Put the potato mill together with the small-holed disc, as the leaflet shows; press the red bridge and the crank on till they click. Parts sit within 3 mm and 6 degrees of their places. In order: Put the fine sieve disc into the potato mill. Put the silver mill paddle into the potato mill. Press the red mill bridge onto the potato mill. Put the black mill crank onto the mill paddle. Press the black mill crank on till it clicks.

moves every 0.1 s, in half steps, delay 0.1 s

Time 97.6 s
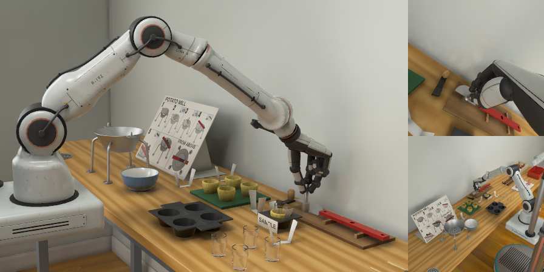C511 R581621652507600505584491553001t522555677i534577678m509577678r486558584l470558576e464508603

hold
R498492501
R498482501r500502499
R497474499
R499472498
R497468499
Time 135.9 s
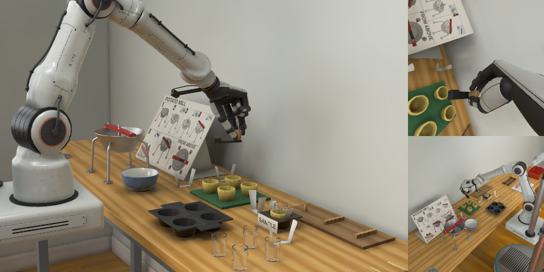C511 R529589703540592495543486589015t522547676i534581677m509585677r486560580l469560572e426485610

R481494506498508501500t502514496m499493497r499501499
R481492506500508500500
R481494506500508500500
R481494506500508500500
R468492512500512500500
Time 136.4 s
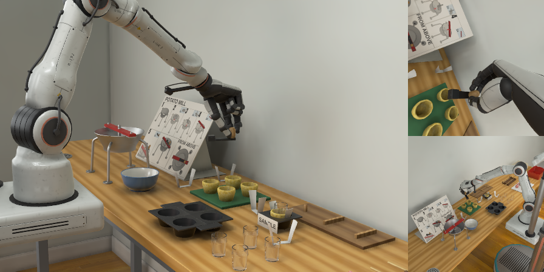C511 R524588705539592491550487586015t522547676i534581677m508585677r485561579l469560572e424484611

R442486523500522500500
R419482535499530498500
R409480542499536498500
R404482546498540501500
R401486545498540501500
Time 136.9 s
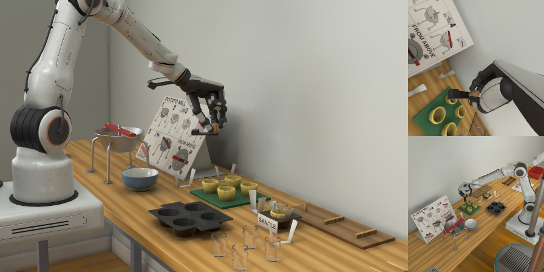C511 R505584713536592482570486570015t522547676i534581677m508585677r485561579l469560572e416484617

R397488544498538501500
R395488545498538501500
R397490546497538503500
R397492546497538503500
R395494547497536503500
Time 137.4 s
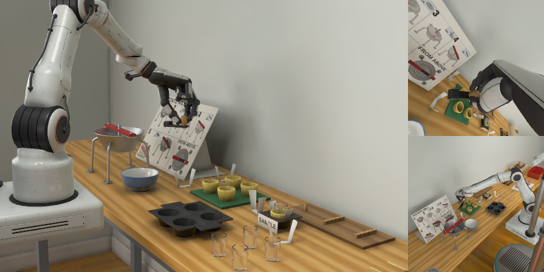C511 R481581724529591472589485543015t522547676i534581677m508585677r485561579l469560572e410489629

R395496545497534503500
R398498542497534503500
R397500544497532503500
R397504544497528503500
R398508542499522504500
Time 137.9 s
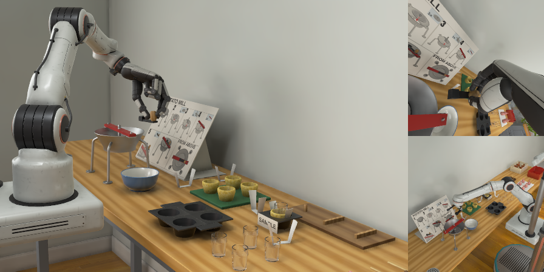C511 R453580737518591464598486513015t522547676i534581677m508585677r485561579l469560572e403504649

R407514537499516504500
R427518528
R451522516497504503500
R475514506
Rt501514496m500494498
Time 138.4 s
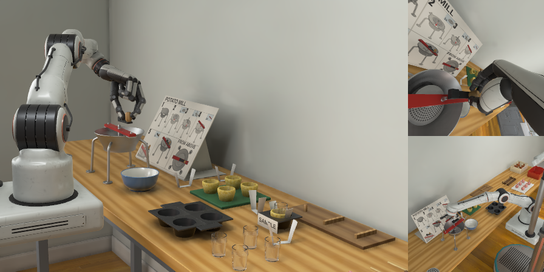C511 R431583746512591461599486500015t522547676i534581677m508585677r485561579l469560572e395522662

hold
hold
hold
hold
R501498496
R502498493
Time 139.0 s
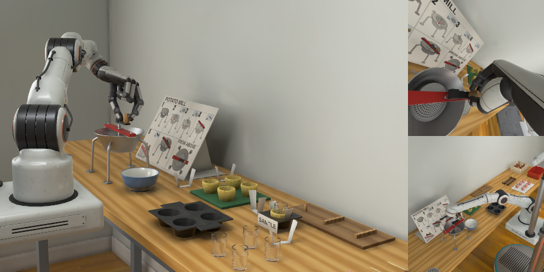C511 R430584746511591461599487500015t522547676i534581677m508585677r485561579l469560572e395524663

hold
R501498496
hold
hold
R501500497500496500500
R503500497502492499500
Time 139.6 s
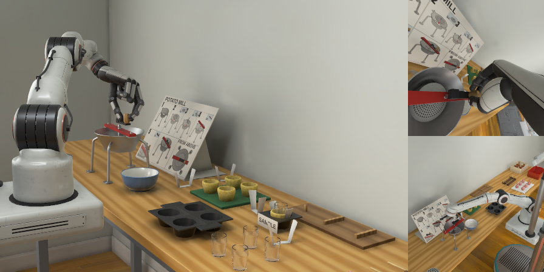C511 R430584746511591461599487500015t522547676i534581677m508585677r485561579l469560572e395523663

R504502499503490501500
R504502499501490502500
R504502499500490500500
R501504497502492499500
R501506497503494501500
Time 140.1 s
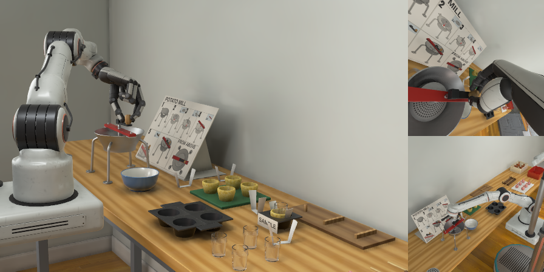C511 R432586746514591462599488508015t522547676i534581677m508585677r485561579l469560572e395519660

R501510497503496501500
R501514497
R501514497
R501510496503500501500
R501504496t500512497i499495499m500495498
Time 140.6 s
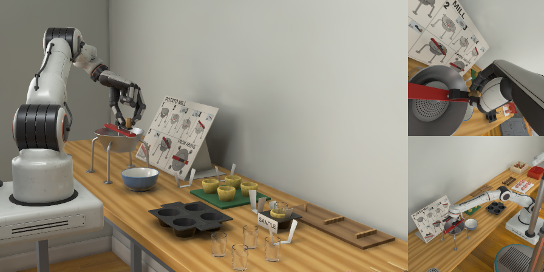C511 R432589747515592464599488511015t522547676i534581677m508585678r485561579l469560572e395517659

Rt500510497
Ri499496499m500496498
hold
R499498496500502500500t500512497i498495498m500495498
R496498495500510500500m500494498
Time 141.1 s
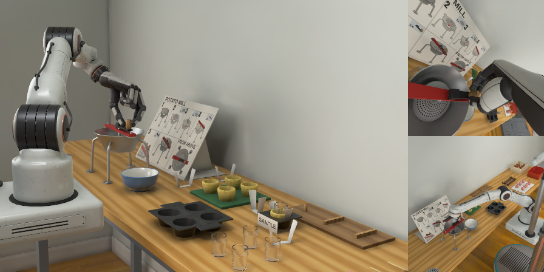C511 R432590747514592464599489511015t522547676i534582678m509585678r485561579l469560572e395516658

R496498493500514500500t500508498i499496499m500496499
R498500494t500502500i500499500m500499500
R498502494t500499500i501501500m500501500
Rt500499500i500502500m500502500
Rt500498500i500502500
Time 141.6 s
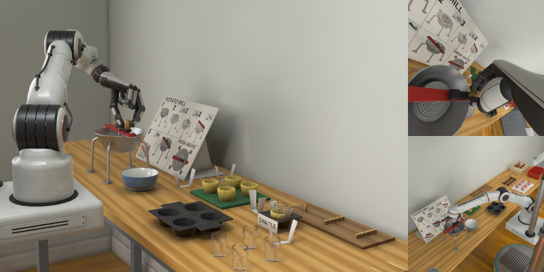C511 R431590746512592464599489504018t522545677i534583678m509586678r485561579l469560572e395519660

Rt500498500i500503500m500503500
Rt500494500i500508500m500505500r500499502l500499502
Rt500496500i500508500r501495505l501497507
R499490498t500498500r500497508l501498505
R499466498r500499505l501498507
